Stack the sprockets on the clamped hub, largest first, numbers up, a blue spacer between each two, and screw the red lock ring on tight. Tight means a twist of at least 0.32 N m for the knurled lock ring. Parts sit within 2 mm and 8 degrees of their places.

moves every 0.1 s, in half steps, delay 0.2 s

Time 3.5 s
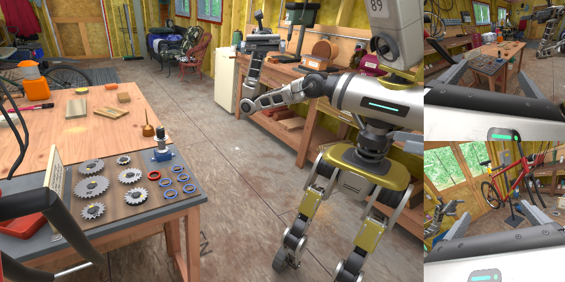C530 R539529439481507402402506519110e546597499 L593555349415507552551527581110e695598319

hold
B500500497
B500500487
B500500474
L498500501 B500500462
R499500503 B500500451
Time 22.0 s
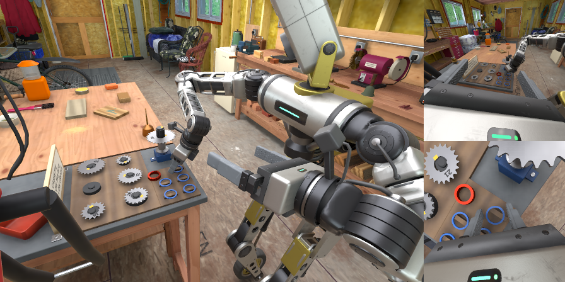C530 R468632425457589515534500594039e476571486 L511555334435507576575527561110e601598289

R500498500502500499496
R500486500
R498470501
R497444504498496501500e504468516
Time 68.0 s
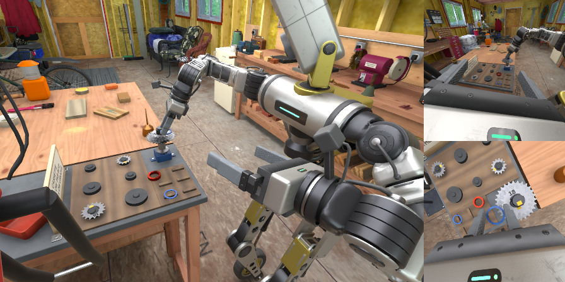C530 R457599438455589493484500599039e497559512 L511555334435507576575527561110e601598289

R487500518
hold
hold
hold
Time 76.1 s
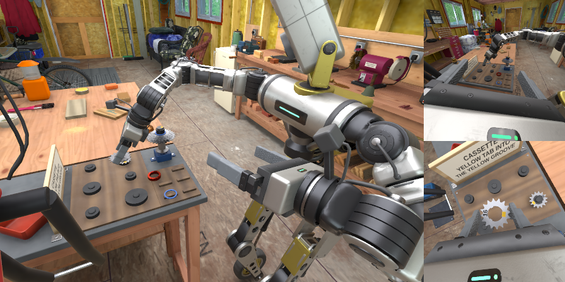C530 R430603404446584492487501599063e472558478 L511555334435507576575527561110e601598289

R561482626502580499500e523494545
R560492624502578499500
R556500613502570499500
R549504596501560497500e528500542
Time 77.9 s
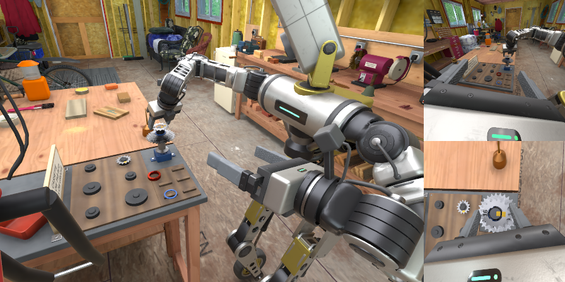C530 R452602450465584541577500564063e483556498 L511555334435507576575527561110e601598289

R500522500
R500516500
hold
hold
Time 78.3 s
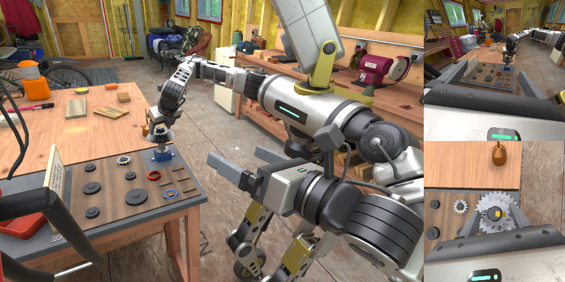C530 R452606450465584541577500564063e483558498 L511555334435507576575527561110e601598289

hold
R500502500500500500511
hold
hold
hold
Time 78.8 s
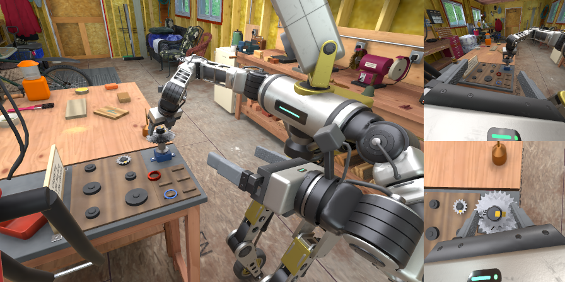C530 R452607450465584541577500564069e483558498 L511555334435507576575527561110e601598289

R500494500
R500486500
R502480492500496500500
R506474478500492500500
R511478450499474498500
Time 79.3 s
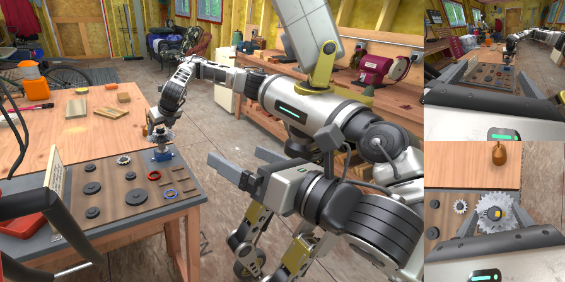C530 R452606450465584541577500564074e483558498 L511555334435507576575527561110e601598289

R520492418498448497500
R529510392498428497500e473490456
R531524382498418497500
R530532380498414497478
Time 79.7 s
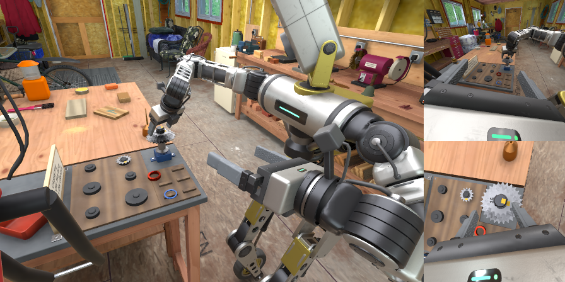C530 R454602439459585533562500579074e480556494 L511555334435507576575527561110e601598289

R531542382499414494500
R531550387499416494500e480514456
R530558389500416496500e482518460
R525562401500420496500e486524467
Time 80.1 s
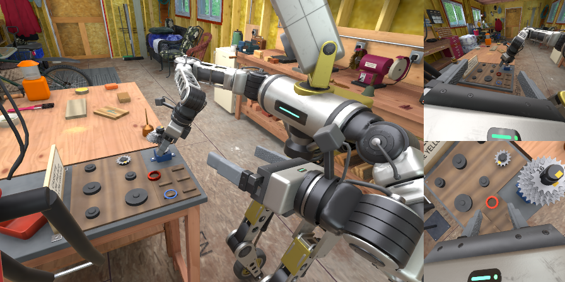C530 R461609414450587503505499600052e474557483 L511555334435507576575527561110e601598289

R520564420500430496500e490526478
R514556447499446498500
R509542470499464498500
R502524487499482498500
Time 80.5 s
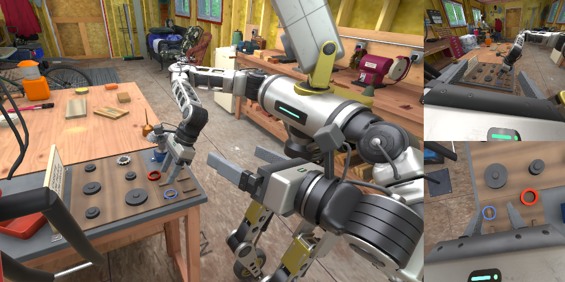C530 R466621393459588477450499586052e471561475 L511555334435507576575527561110e601598289

R501510497500494500500
hold
R498500501500500500500
hold
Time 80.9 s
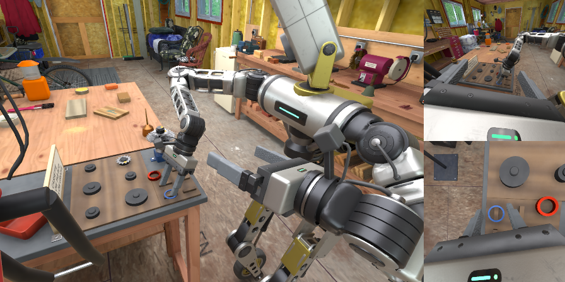C530 R468627389464588470436500576052e471564474 L511555334435507576575527561110e601598289

hold
R499508498
R499518498
R500524500
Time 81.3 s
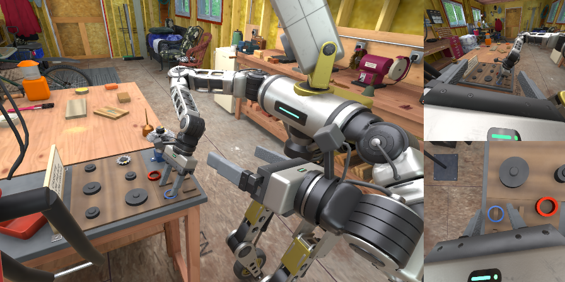C530 R467627389464588470435500576052e471564475 L511555334435507576575527561110e601598289

R500522500497500499500
R500514500
R500510500
R500504500
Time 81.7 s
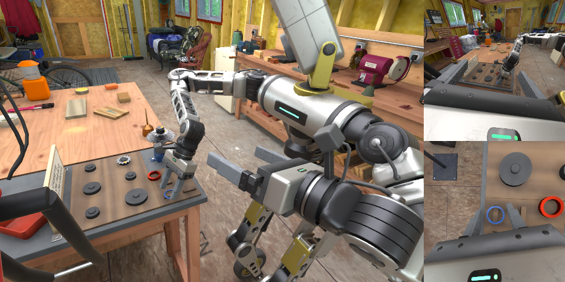C530 R467631389464588469435500576052e471566474 L511555334435507576575527561110e601598289

R500502500500500500484
hold
hold
hold
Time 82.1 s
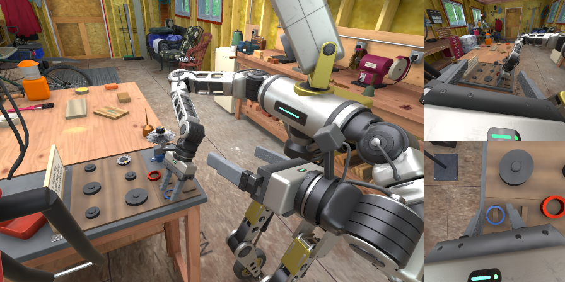C530 R467632389464588469435501576039e471567474 L511555334435507576575527561110e601598289

R500498500500500500496
R500484500
R498466505500502500500
R493442524500510500500
R486424545500520500500e513458541 Le501500502
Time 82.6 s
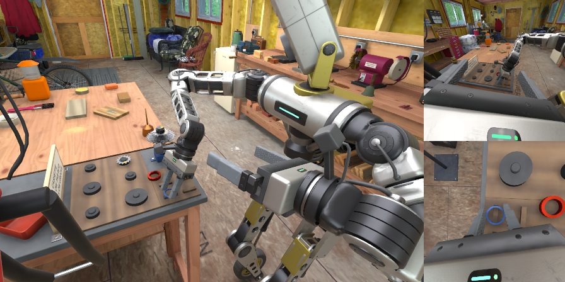C530 R467630389464588469436501576039e471566475 L511555334435507576575527561110e601598289

R478414572502528499500
R473416595502534499500
R468426612500538500500
R463436619500538500500
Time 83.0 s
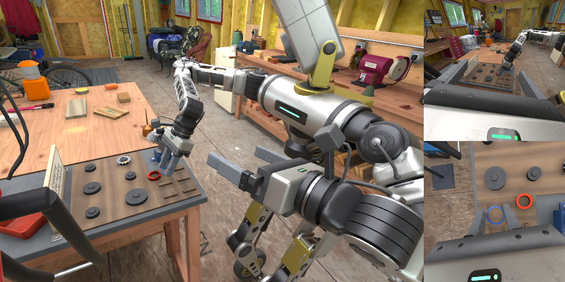C530 R464614401460588475449501586039e474559483 L511555334435507576575527561110e601598289

R463448626502538499500
R464460628503538501500
R466476620503536501500
R470488606502530499500
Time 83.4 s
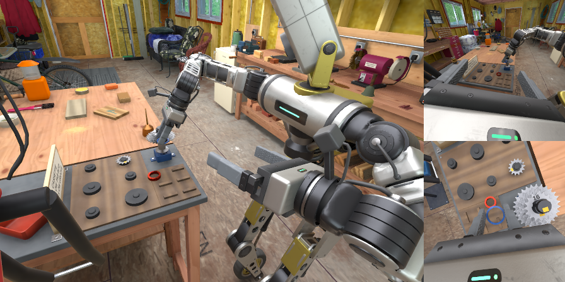C530 R457602423455588485471501596039e488557503 L511555334435507576575527561110e601598289

R477496577500522500500
R485500547501514502500
R494502522
R497502506
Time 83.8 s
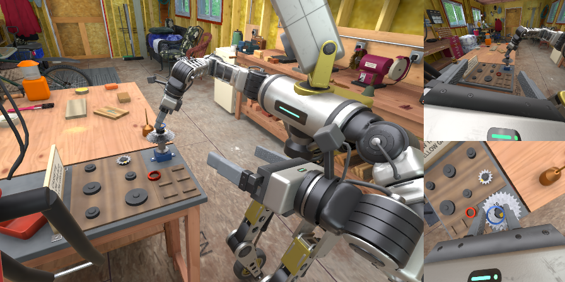C530 R451598446453588496494501600039e501560515 L511555334435507576575527561110e601598289

hold
hold
hold
hold
R502504499
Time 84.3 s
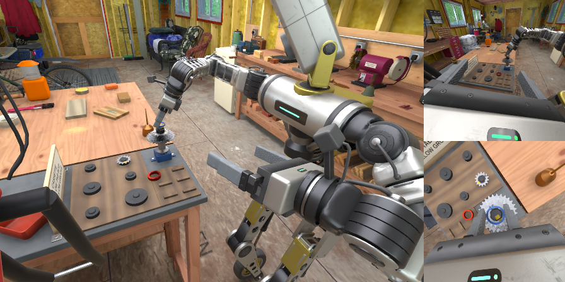C530 R450599448453588498495500600039e503560516 L511555334435507576575527561110e601598289

R500510500499500498500
R500516500
R500520500
R500522500
R500522500
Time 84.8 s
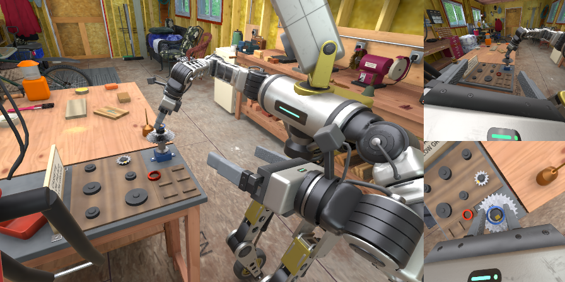C530 R450601448453588497495500600039e503560516 L511555334435507576575527561110e601598289

R500520500
R500514500
R500508500
hold
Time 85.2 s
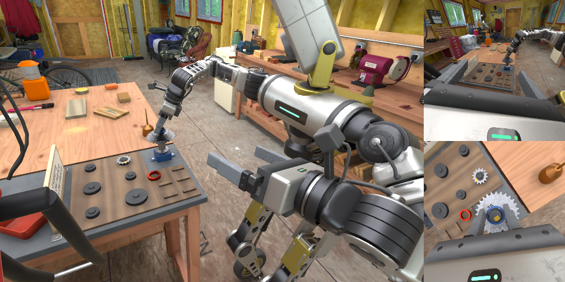C530 R450605448453588497495500600039e503561516 L511555334435507576575527561110e601598289

hold
R500500500500500500511
hold
R500498500500500500521
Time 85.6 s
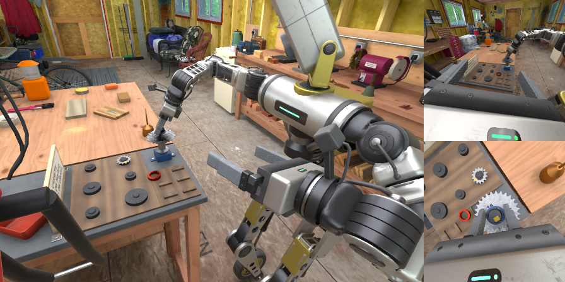C530 R450606448453588497495501600039e503561516 L511555334435507576575527561110e601598289

R500490500
R497480499500502500500
R484476495500508500500
R464480488501516502500
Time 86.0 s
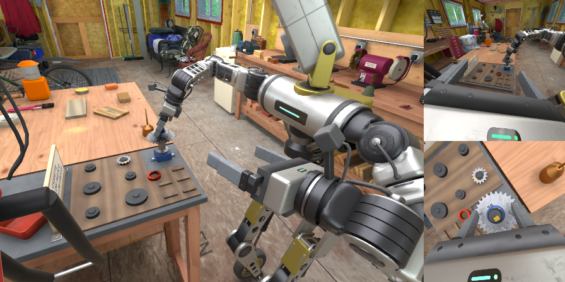C530 R450606448453588497495500600071e503561516 L511555334435507576575527561110e601598289

R430504477501534502500e434482447
R400532469499550503500e411482422
R390556467500558504500e409492406
R400574469502560503500e417504395
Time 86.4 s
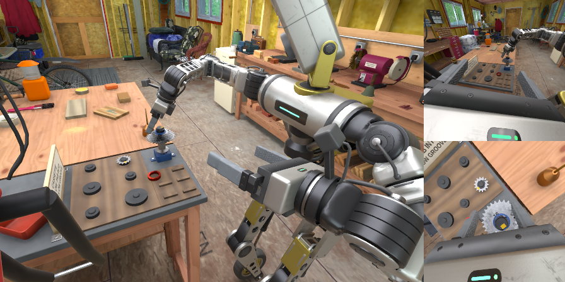C530 R442603446453588504509500600071e495559510 L511555334435507576575527561110e601598289

R419580474503556505500
R438576479503548505500
R462562489500534504500
R482544496499522503500
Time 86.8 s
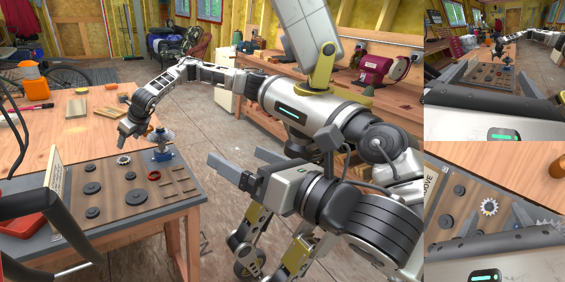C530 R421617439457587524549500587071e477559489 L511555334435507576575527561110e601599289

R496522500
R499506498500502500500
hold
hold
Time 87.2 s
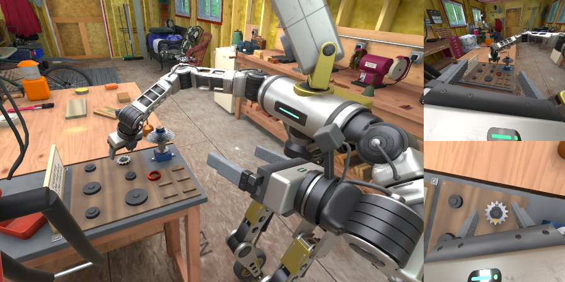C530 R416626437461586532564501577071e473563481 L511555334435507576575527561110e600598289

R499510503
R499520503
R499526503
R500522500
